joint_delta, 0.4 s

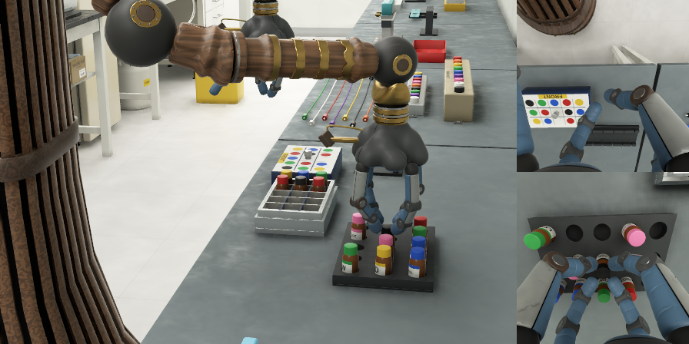R joints 47 38 -79 75 38 -85 -15, 688 -276 74, 0 0 -100, 77 64 0, 29, tips 0 -24 179, 25 0 179, 0 24 179, -24 0 179. L joints 72 80 -136 128 49 -63 22, 398 320 173, 1 0 -100, -65 76 0, 12, tips 0 16 179, 146 0 158, 0 -16 179, -146 0 158. Torso joints 667. Camera 676 -1697 625, -14 94 -31, 99 14 -2

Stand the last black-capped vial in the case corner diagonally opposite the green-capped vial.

R498498500491498509497499t500500500i500500500m500500500r500500500 L500500500500500500500499t500500500i500500500m500500500r500500500
